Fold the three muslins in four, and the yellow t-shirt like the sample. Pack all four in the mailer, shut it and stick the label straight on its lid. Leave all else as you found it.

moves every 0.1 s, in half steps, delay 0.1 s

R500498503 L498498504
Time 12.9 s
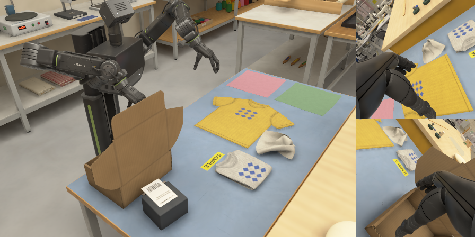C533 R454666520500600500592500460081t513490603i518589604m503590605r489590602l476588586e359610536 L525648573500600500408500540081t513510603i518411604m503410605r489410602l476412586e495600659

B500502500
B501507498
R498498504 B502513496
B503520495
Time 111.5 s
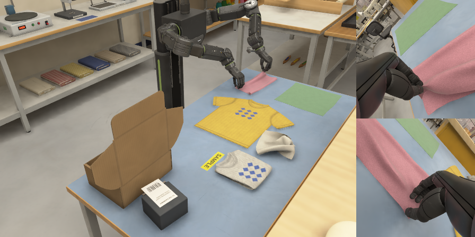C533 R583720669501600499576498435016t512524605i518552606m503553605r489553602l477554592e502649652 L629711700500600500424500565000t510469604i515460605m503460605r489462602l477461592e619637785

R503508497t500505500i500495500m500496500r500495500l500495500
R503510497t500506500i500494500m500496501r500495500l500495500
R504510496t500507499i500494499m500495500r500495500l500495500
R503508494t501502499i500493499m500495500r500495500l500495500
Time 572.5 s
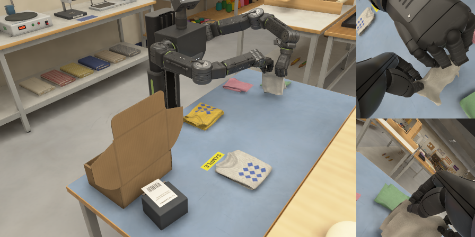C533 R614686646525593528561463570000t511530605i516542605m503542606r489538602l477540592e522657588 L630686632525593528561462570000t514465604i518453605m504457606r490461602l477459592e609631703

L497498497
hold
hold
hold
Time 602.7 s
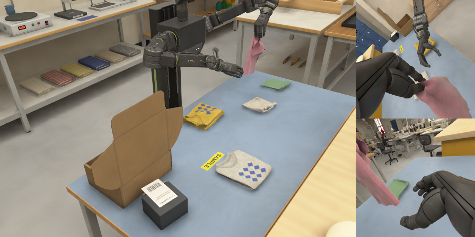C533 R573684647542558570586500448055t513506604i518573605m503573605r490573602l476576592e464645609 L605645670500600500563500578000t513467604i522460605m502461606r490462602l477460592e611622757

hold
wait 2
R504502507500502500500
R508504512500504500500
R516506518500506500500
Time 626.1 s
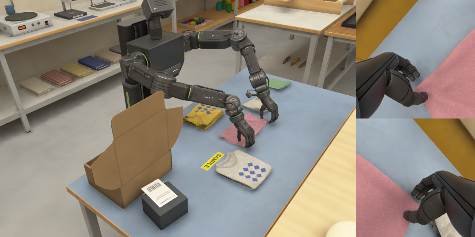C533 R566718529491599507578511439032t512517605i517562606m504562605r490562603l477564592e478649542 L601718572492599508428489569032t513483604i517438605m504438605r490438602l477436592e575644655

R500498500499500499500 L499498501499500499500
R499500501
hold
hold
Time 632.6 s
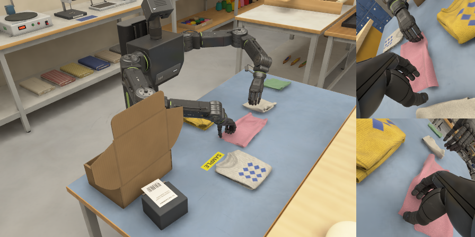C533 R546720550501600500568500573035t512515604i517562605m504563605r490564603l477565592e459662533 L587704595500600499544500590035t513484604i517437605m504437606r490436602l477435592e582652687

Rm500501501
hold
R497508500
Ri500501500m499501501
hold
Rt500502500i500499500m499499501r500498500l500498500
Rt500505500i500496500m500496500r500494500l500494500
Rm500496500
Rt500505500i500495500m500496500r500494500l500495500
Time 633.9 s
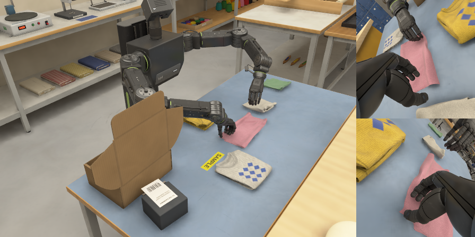C533 R546720550500600500568500573026t512519605i517557605m503557605r490554603l477556592e459662533 L587704595500600500544500590035t513484604i517437605m504437606r490436602l477435592e582652686

Rt500507499i500495500m500496500r500494500l500495500
R499508501t501507499i500495500m500496500l500495500
Rt501507500i500495500m500496500r500495500l500495500
Ri500495500m500496500r500495500l501495500
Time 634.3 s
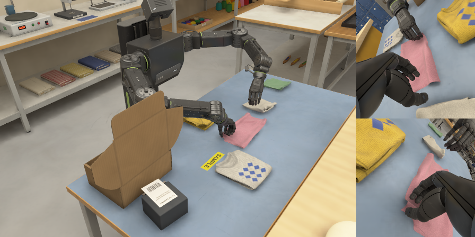C533 R546720550500600500568500573014t512525604i517551605m503552605r490547602l476550592e459662533 L587704595500600500544500590035t513484604i517437605m504437606r490436602l477435592e582652687

Rt500504500i500495500m500496500r500495500l501495500
Rt500506500i500495500m500496500r500495500l500495500
Rt500506500i500495500m500495500l500495500
Rt500506499i500495499m500495500
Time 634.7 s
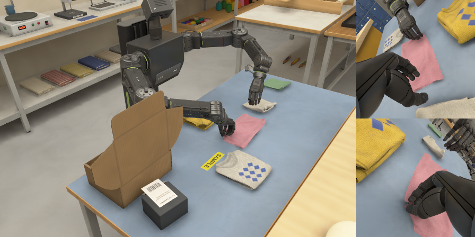C533 R546720550501600500568500573004t513530605i517545606m503547605r490541603l477543592e459662533 L587704595500600500544500590035t513484604i517437605m504437606r490436602l477435592e582652687

Rt500507499i500494498m500495500
Rt500506500m500495500
Rt500503499i500499500m500495500
Rt501510497i500495499m501497499
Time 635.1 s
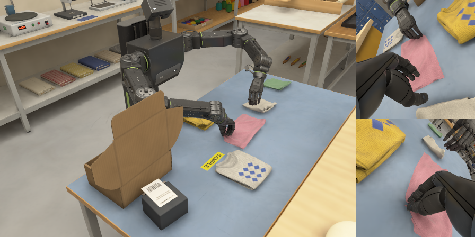C533 R546720550500600500568500573000t512532606i518543606m503543606r490539602l477540592e459662533 L587704595500600499544500590035t513484604i517437605m504437606r490436602l477435592e582652687

Rt502518493i499490496m501495497
Rt503525490i498487495m501494497
hold
hold
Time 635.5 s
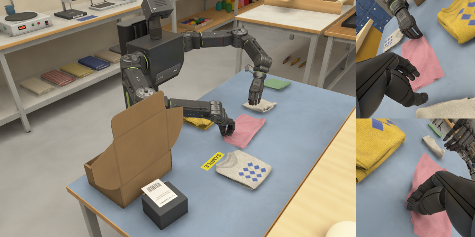C533 R546720550500600500568500573000t512532605i517543606m503542606r490539602l477540592e459662533 L587704595500600500544500590035t513484604i517437605m504437606r490436602l477435592e582652686

hold
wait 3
R499500499501504501500 L493498498500502500500
R500490497501506501500 L489496497
R503474494501510501500 L483494497500504500500
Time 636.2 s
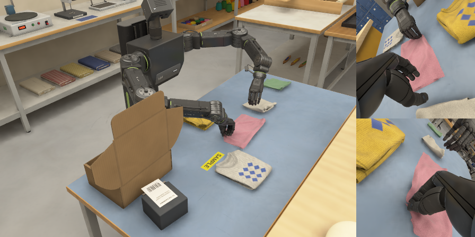C533 R546720550500600500569500573000t511532605i514542605m503542606r490539602l477540592e459662533 L587704595500600500544500590035t513484604i517437605m504437606r490436602l477435592e582652686

R504460493500512500500 L480492497
R509452492500516500500 L477490496500504500500
R512450489500518500500 L477490496500504500500e500490486
R519450485500520500500 L480492497
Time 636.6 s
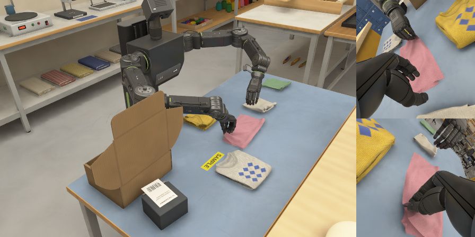C533 R547713548500600500575500567000t511532605i514542605m503542606r490539602l477540592e458659533 L583702594500600500546500589035t513484604i517437605m504437606r490436602l477435592e582651686

R520450484500520500500 L483494497500504500500
R523452481500520500500 L486494497
R525454480500520500500 L486494497
R528456477499520499500t503524490 L486494497500502500500
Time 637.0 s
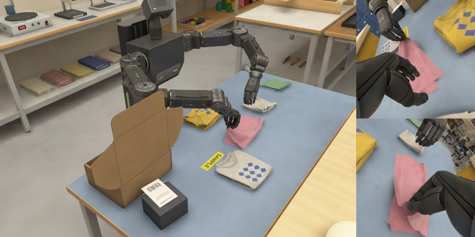C533 R551704545499600501582500557000t512532605i514542605m503542606r490539602l477540592e460655533 L581701593500600500548500588035t513484604i517437605m504437606r490436602l477435592e582650685

R530458477499522499500e522472509 L484494498
R531462474499526499500 L482494498500504500500
R532466473500530500500 L480492497500504500500
R531472471500530500500 L479492495500504500500
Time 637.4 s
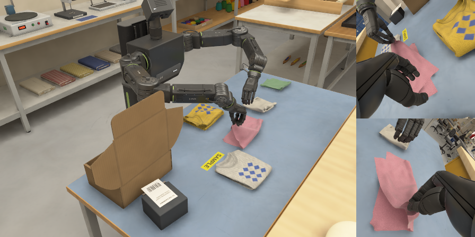C533 R557697540499600501590500544000t511533605i514542605m503542606r490539602l477540592e463650534 L578701592500600500549500587035t513484604i517437605m504437606r490436602l477435592e582649685

R529478473499528499500 L479492495500504500500
R523486478499524499500 L480492497
R516490482499520499500 L483492497
R509494489500514500500 L490494498500502500500
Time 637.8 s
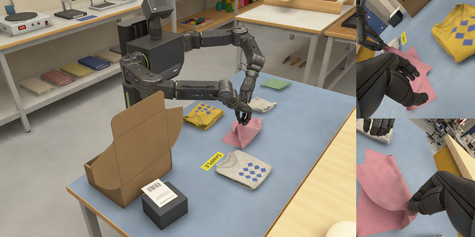C533 R562694535500600501595500530000t511533605i514542605m503542606r490539602l477540592e467647536 L575700591500600500551500586035t513484604i517437605m504437606r490436602l477435592e582649684

hold
hold
R499498501499500499500
hold
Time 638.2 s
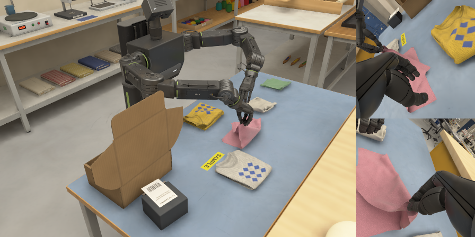C533 R563693534499600501597500524000t511533605i514542605m503542606r490539602l477540592e468647537 L574699591500600500552500586035t513484604i517437605m504437606r490436602l477435592e582648683

hold
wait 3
R497492503 L500496506501496501500t500504500i500496500m500497500r500497500l500496500
R496482504500502500500 L503492509503492506500t500508500i500492500m500492500r500492500l500492500
R494470508500504500500 L507486513504486510500
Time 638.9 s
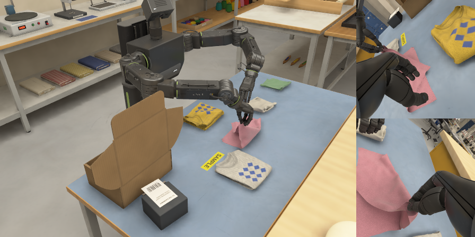C533 R563693534500600500597500524000t511533605i514542605m503542606r490539602l477540592e468647537 L574699591499600500551500586036t513485604i517436605m504436606r490436602l477434592e582648684

R494462511500506500500 L509482516504482513500
R493454512500506500500 L512480519505478514500i500498500
R491450514500506500500e494470503 L513478520505476514500
R490448512500506500500e496464504 L512476519507476516500
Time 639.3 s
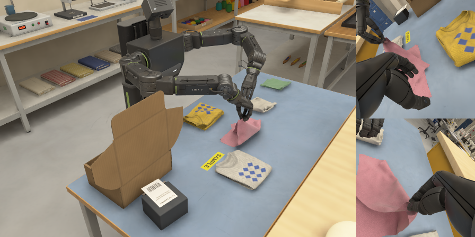C533 R563687535500600500598500521000t511533605i514542605m503542606r490539602l477540592e466643536 L576696594492600502542501591050t513492604i517429605m504429606r490428602l477427592e582648686

R490446512500506500500e496468504 L511476517507476516500
R490446512500508500500e493470504 L511476515505474517500
R487446512500508500500 L509476513505474517500
R485448514499508501500 L507476510505474517500
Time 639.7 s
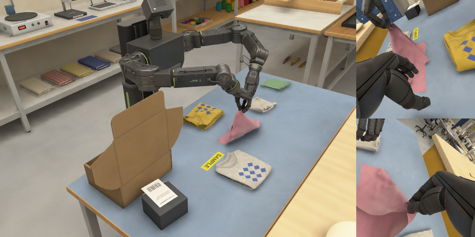C533 R561679537500600500598500518000t511533605i514542605m503542606r490539602l477540592e464637537 L578692597483598504529501596051t513492604i517429605m504429605r490428602l477427592e582646690

R485448514500506500500 L505478509505476517500
R485448514500506500500 L503478506505476517500e497486508
R484448512500506500500 L501476504502476517500
R483448514500508500500 L501474501501476518500
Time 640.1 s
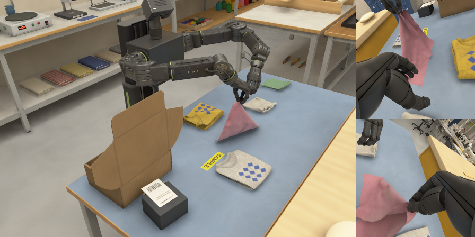C533 R559668540500600500599500513000t511533605i514542605m503542606r490539602l477540592e462632537 L579688598470595503512500599051t513492604i517429605m504429605r490428602l477427592e582645693

R480446513500508500500 L499474501498476518500
R478446515500508500500e487468507 L500476503497476520500
R478446515500508500500 L500476503497476520500
R477448516500508500500 L501474501497474520500
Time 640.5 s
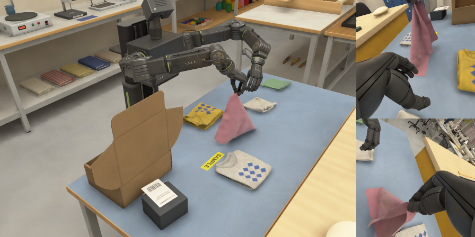C533 R556659542500600500600500508000t511533605i514542605m503542606r490539602l477540592e459627538 L579684598459591498496501600051t513492604i517429605m504429605r490428602l477427592e581644695

R478450515500508500500 L500476503498476518500
R478452515500508500500 L499478501498476518500
R478452512500508500500 L500480503497476520500
R480454511500508500500 L500482503497476520500
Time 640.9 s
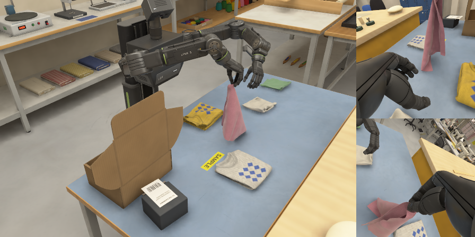C533 R552650545500600500600500503000t511533605i514542605m503542606r490539602l477540592e456622539 L579679598449585489481501598051t513492604i517429605m504429605r490428602l477427592e580643699

R483454511500506500500 L500484503497476520500
R483454511500506500500e495474513 L497486503494476520500
R483454511500506500500 L496488498492476518500
R484454509500506500500 L494488497491478520500
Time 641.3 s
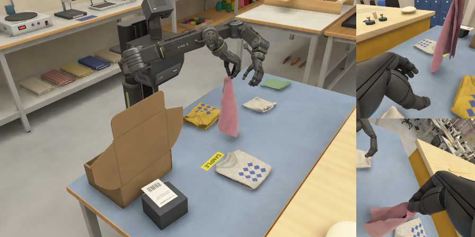C533 R549642546500600500600500498000t511533605i514542605m503542606r490539602l477540592e454618541 L579676598441578479466500594051t513492604i517429605m504429605r490428602l477427592e580644703

R484454509500506500500 L492488494490478518500
R486456508500506500500 L489490491490478518500
R487460507499506501500 L489492488490478518500
R489464505500506500500e500478514 L486494488490480518500
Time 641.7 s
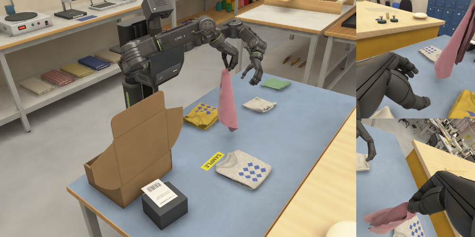C533 R547634548500600500600500494000t511533605i514542605m503542606r490539602l477540592e453614543 L578674597437569465453501588051t513492604i517429605m504429605r490428602l477427592e579645706

R490468504500506500500e498476516 L488496487491480517500
R491474503e497478514 L489498488493484512500
R493480501500504500500e498482513 L490498493495488510500
hold
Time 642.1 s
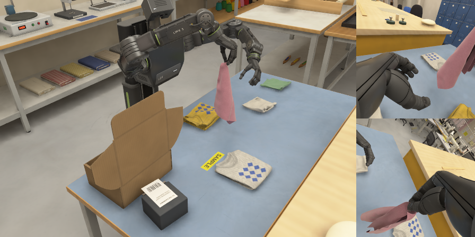C533 R545628549500600500600500491000t511533605i514542605m503542606r490539602l477540592e452610545 L576673594435560454442500582051t513492604i517429605m504429605r490428602l477427592e579645708

L496498498
L497498500499498501500
hold
R496498501
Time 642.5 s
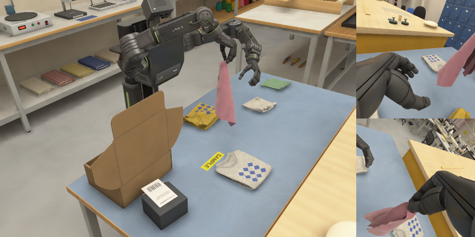C533 R545627549500600500599500490000t511533605i514542605m503542606r490539602l477540592e452609546 L576673593435558451440500580051t513492604i517429605m504429605r490428602l477427592e579645708

hold
hold
hold
hold
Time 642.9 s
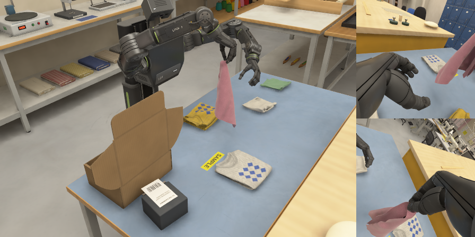C533 R545626549500600500599500490000t511533605i514542605m503542606r490539602l477540592e452609546 L576673593435558451440500580051t513492604i517429605m504429605r490428602l477427592e578645708

hold
hold
hold
hold
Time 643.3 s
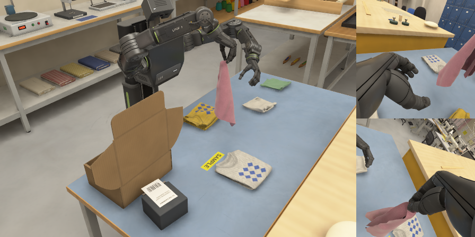C533 R545626549500600500599500490000t511533605i514542605m503542606r490539602l477540592e452609546 L576673593435558451440500580051t513492604i517429605m504429605r490428602l477427592e578645708

hold
hold
hold
hold
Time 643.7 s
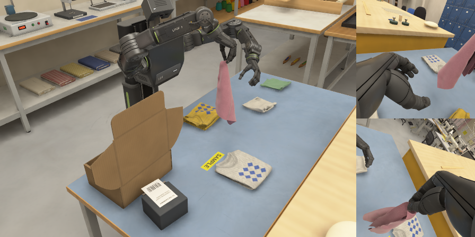C533 R545626549500600500599500490000t511533605i514542605m503542606r490539602l477540592e452609546 L576673593435558451440500580051t513492604i517429605m504429605r490428602l477427592e578645708

hold
hold
hold
hold
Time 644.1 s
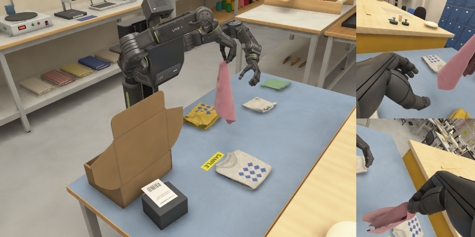C533 R545626549500600500599500490000t511533605i514542605m503542606r490539602l477540592e452609546 L576673593435558451440500580051t513492604i517429605m504429605r490428602l477427592e578645708

hold
hold
hold
hold
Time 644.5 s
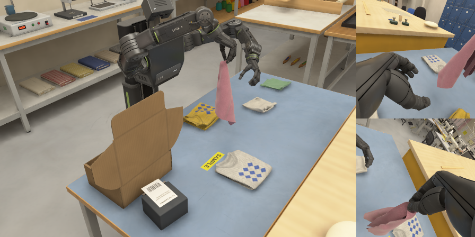C533 R545626549500600500599500490000t511533605i514542605m503542606r490539602l477540592e452609546 L576673593435558451440500580051t513492604i517429605m504429605r490428602l477427592e578645708

hold
hold
hold
hold
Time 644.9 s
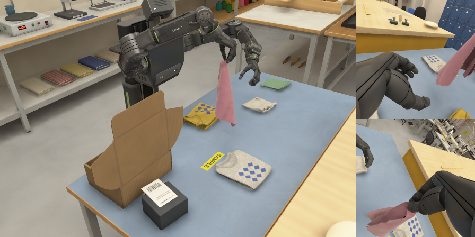C533 R545626549500600500599500490000t511533605i514542605m503542606r490539602l477540592e452609546 L576673593435558451440500580051t513492604i517429605m504429605r490428602l477427592e578645708

hold
hold
hold
hold
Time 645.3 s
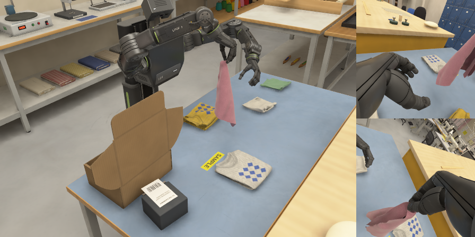C533 R545626549500600500599500490000t511533605i514542605m503542606r490539602l477540592e452609546 L576673593435558451440500580051t513492604i517429605m504429605r490428602l477427592e578645708

hold
hold
hold
hold
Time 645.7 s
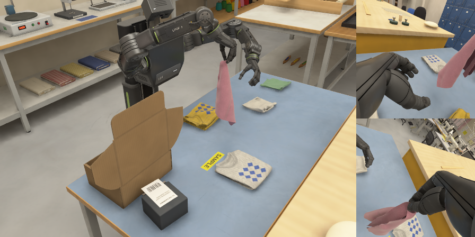C533 R545626549500600500599500490000t511533605i514542605m503542606r490539602l477540592e452609546 L576673593435558451440500580051t513492604i517429605m504429605r490428602l477427592e578645708

hold
hold
hold
hold
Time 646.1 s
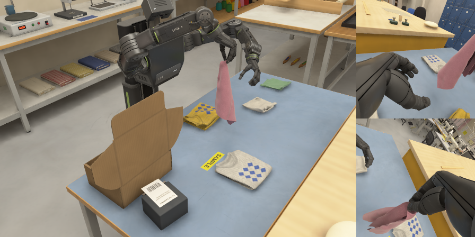C533 R545626549500600500599500490000t511533605i514542605m503542606r490539602l477540592e452609546 L576673593435558451440500580051t513492604i517429605m504429605r490428602l477427592e578645708

hold
hold
hold
hold
hold
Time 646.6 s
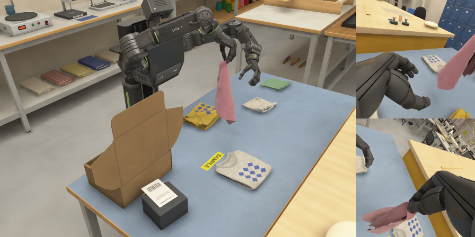C533 R545626549500600500599500490000t511533605i514542605m503542606r490539602l477540592e452609546 L576673593435558451440500580051t513492604i517429605m504429605r490428602l477427592e578645708

hold
hold
hold
hold
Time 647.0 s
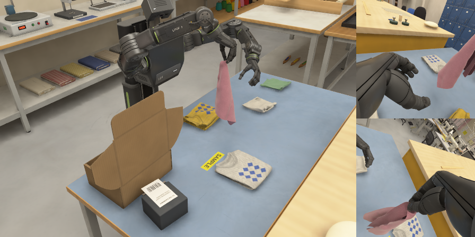C533 R545626549500600500599500490000t511533605i514542605m503542606r490539602l477540592e452609546 L576673593435558451440500580051t513492604i517429605m504429605r490428602l477427592e578645708

hold
hold
hold
hold
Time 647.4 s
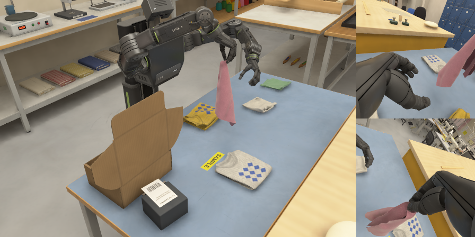C533 R545626549500600500599500490000t511533605i514542605m503542606r490539602l477540592e452609546 L576673593435558451440500580051t513492604i517429605m504429605r490428602l477427592e578645708

hold
hold
hold
hold
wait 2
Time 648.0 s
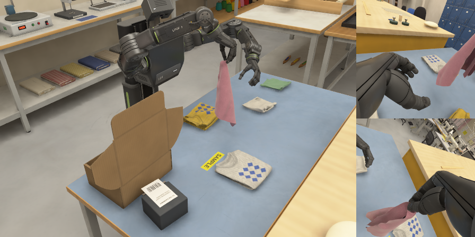C533 R545626549500600500599500490000t511533605i514542605m503542606r490539602l477540592e452609546 L576673593435558451440500580051t513492604i517429605m504429605r490428602l477427592e578645708

hold
hold
hold
hold
